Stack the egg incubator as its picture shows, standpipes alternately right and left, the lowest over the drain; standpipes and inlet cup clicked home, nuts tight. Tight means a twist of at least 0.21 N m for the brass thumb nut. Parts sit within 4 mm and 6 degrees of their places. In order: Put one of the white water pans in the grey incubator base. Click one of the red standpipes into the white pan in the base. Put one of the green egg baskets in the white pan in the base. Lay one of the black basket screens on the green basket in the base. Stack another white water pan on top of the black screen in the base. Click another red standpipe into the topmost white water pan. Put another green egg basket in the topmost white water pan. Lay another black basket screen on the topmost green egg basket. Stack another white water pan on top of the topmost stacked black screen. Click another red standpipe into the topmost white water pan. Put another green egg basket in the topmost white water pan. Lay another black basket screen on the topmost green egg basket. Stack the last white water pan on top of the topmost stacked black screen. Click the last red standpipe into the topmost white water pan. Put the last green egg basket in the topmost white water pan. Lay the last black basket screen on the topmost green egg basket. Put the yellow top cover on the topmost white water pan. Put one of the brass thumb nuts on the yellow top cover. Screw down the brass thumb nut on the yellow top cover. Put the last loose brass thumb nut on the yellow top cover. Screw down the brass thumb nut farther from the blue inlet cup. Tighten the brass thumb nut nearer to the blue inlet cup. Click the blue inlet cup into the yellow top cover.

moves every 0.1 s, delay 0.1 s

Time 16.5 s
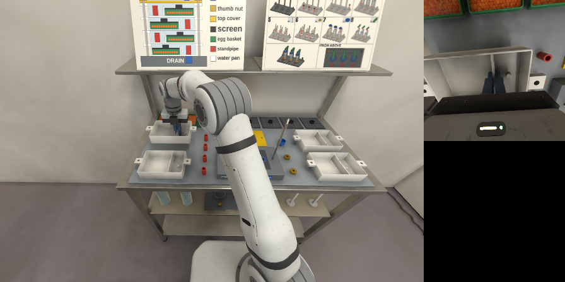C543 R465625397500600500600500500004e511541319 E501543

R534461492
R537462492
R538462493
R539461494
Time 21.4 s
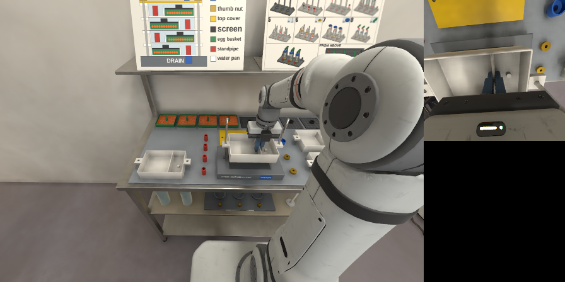C543 R553621361501600499600499499004e545519281 E501543

R500521499
R500511499
hold
R500501500
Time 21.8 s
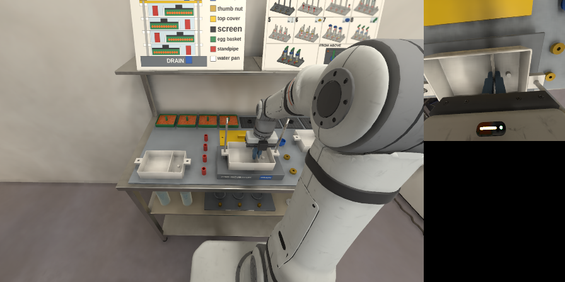C543 R553629361501600499600499499004e546520284 E501543

hold
hold
R500500500500500500516
hold
hold
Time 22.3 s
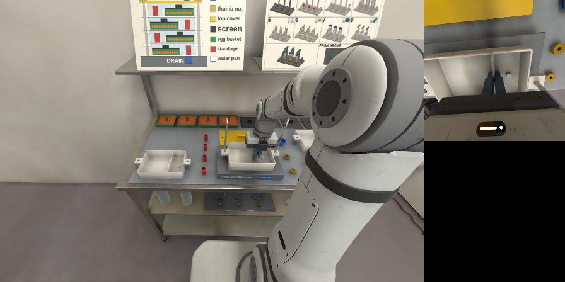C543 R553629361501600499600499499011e546520284 E501543

hold
hold
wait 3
R500486500
R500472500500500500504
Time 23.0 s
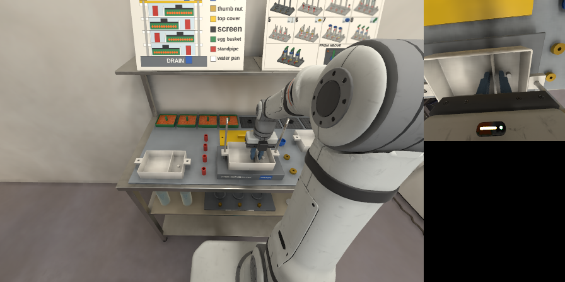C543 R553629361501600499600499499020e546519283 E501543

R498466501
R494469503498499500505
R485470510497497500500
R475471517496496500504
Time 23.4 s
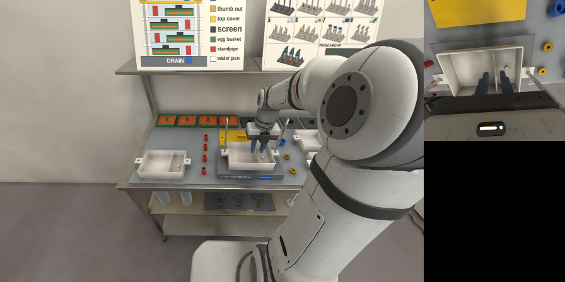C543 R551616362501600498600499500025e545519280 E501543

R464478523496495500500
R458487525496495500504
R455494525496494500500
R453498523496494501503
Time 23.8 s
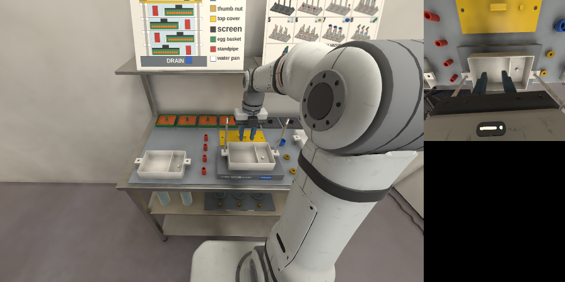C543 R536607371502600493600499507033e541521289 E501543

R452503520497494501500
R451506517497494500500
R452511514497493500500
R453517514497493500500
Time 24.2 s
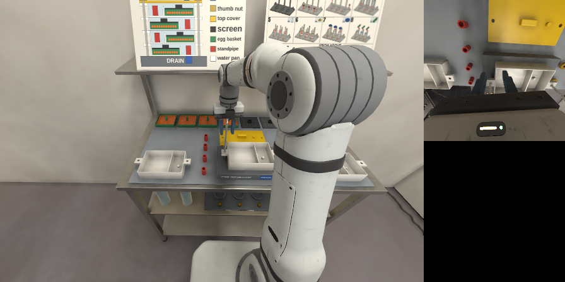C543 R517608379503599488599499516036e534525301 E501543

R458526512497493500500
R464532509498494500500
R476535506498495500500
R486532503499496500500
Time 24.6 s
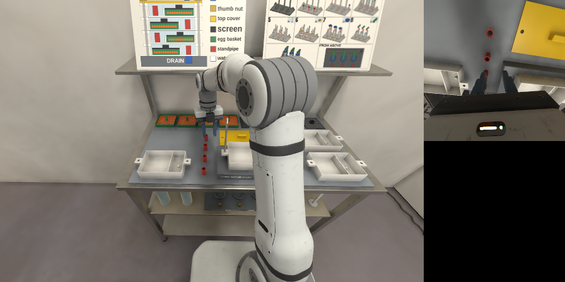C543 R500620383505599484597499525036e526531311 E501543

R494522501499497501500
R498510500
R500502500
hold
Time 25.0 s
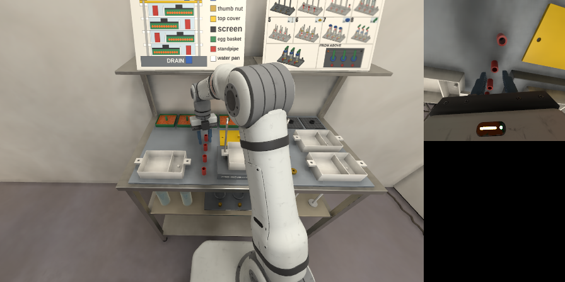C543 R498627384505598483596500528036e525533314 E501543

hold
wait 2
R500509501
R500517502
R500522501
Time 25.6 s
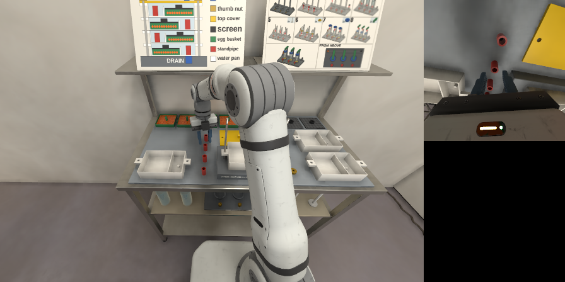C543 R498629384504598483596500528036e524534316 E501543

R500519500
R500513500
R500507500
R500503500
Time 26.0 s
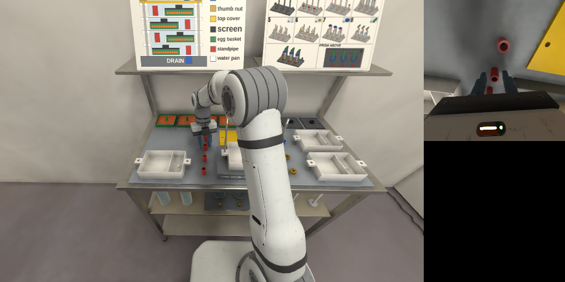C543 R498636385505598483596501528036e524536318 E501543

hold
hold
R500500500500500500464
hold
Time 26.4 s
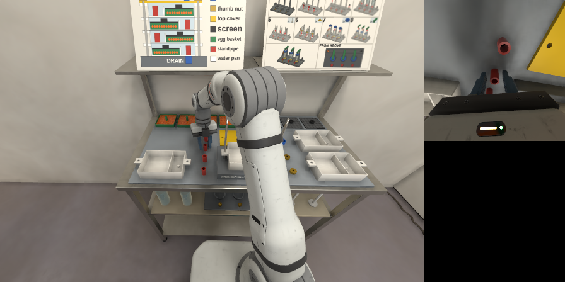C543 R498637385504598483596501528036e523536318 E501543

hold
hold
hold
hold
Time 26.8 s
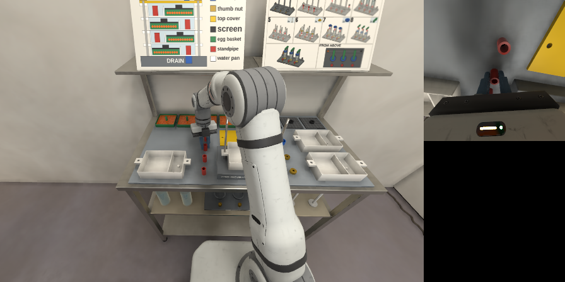C543 R498637385504598483596501528018e523536318 E501543

hold
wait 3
R500487500
R501474500
R502466499501498500500
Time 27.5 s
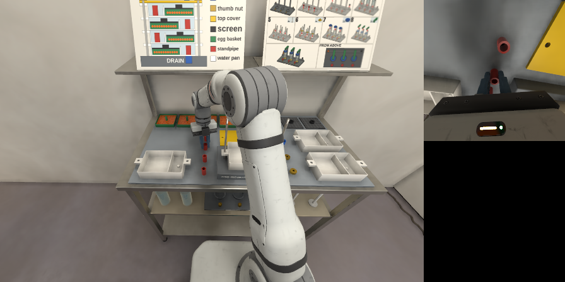C543 R498632385504598483596501528018e524535316 E501543

R504469499500496500500
R503480499
hold
hold
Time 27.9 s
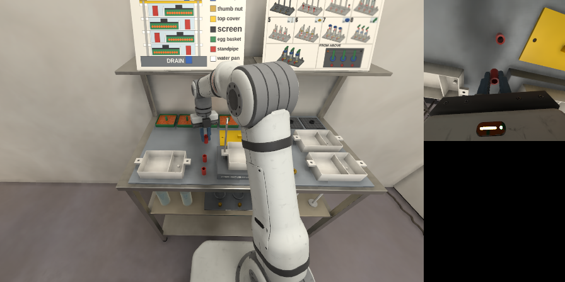C543 R499623384505598483595501532018e526532313 E501543

hold
R511484497500496500500
R524469494500493500500
R539464491501491500500
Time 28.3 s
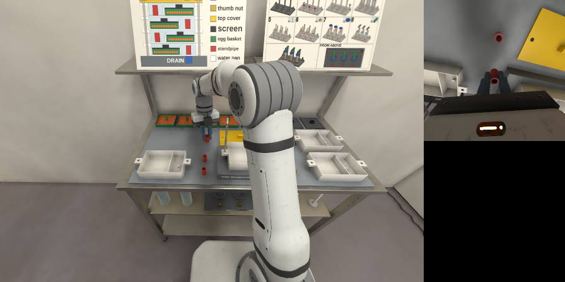C543 R503618383506598484593500536018e528530310 E501543

R547471489500491500500
R552479487500490499500
R555484485500490499500
R555488482500490499500
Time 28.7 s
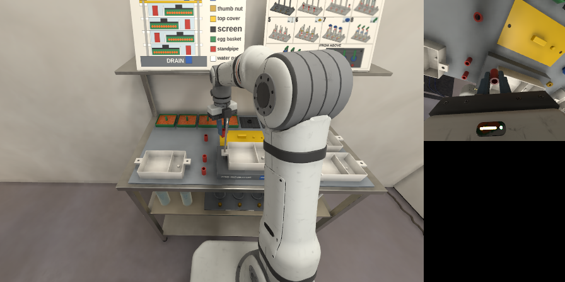C543 R524608378508599485587500548018e536524300 E501543

R555489480499490500500
R554492477499489499500
R553496475500489499500
R550507474500488499500
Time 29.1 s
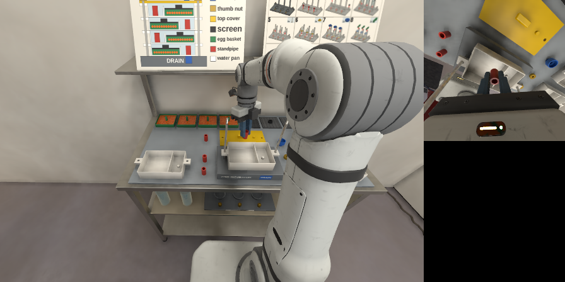C543 R546605369511598486579500561018e543521289 E501543

R546517475500488500500
R534526482500490500500
R520529489500492499500
R508530495
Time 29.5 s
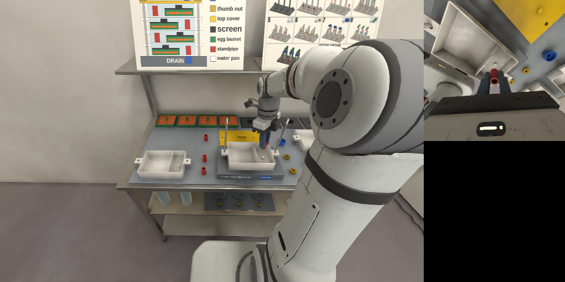C543 R559612362512599488571500571018e545519284 E501543

R502527498
R501518500
R500508500
R500502500
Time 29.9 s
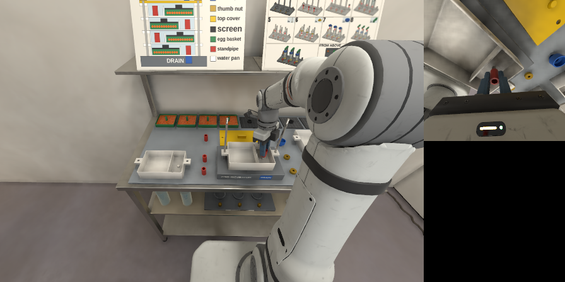C543 R561622361513598488569500573018e546520287 E501543

hold
hold
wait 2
R500504500
R500509499500500501500
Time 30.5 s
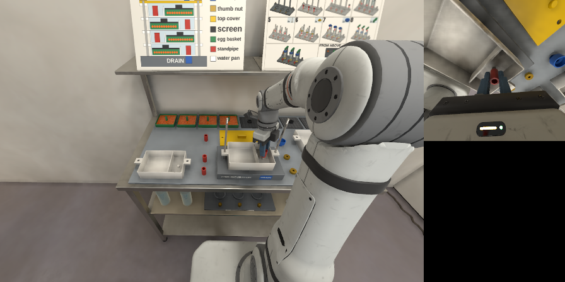C543 R561622361513598488569500572018e546520288 E501543

R500511499
R500509500
R500508500
R500507500
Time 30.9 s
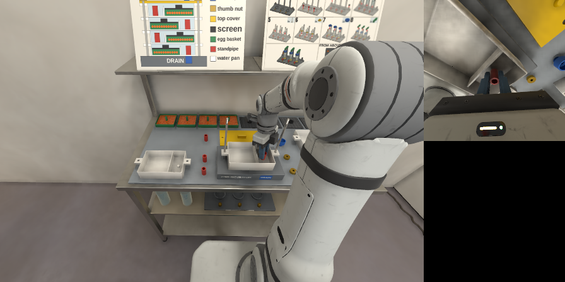C543 R561626361513598488569500572018e546521289 E501543

R500506500
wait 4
R500504500
R500501500
R500499500
